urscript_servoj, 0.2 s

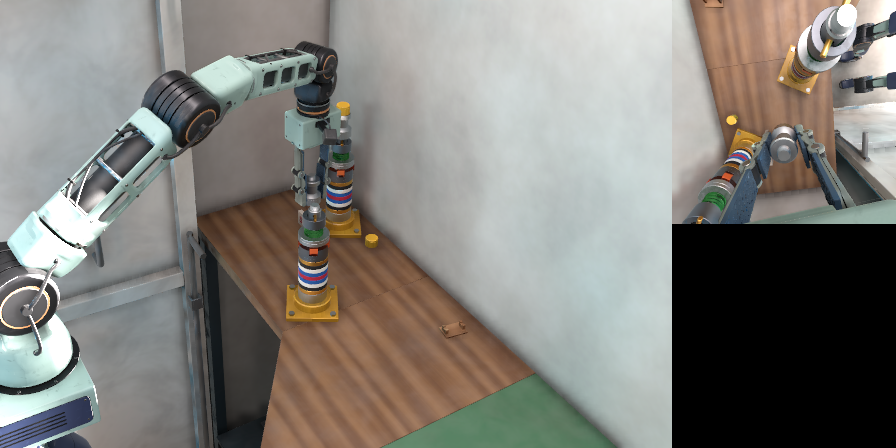R joints -4 51 26 56 -20 78 -72, 644 180 187, 0 0 -100, -99 -13 0, 38. Torso joints 332. Base. Camera -78 -1026 1092, 45 69 -57, 85 -52 4
servoj([-0.0767, 0.8829, 0.4519, 0.9702, -0.3537, 1.3588, -1.2488])
rq_move(184)
set_torso([0.332])
set_base([0.000, 0.000, 0.0000])

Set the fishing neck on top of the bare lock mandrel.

servoj([-0.0273, 0.8624, 0.5058, 0.9541, -0.3850, 1.4083, -1.5339])
rq_move(206)
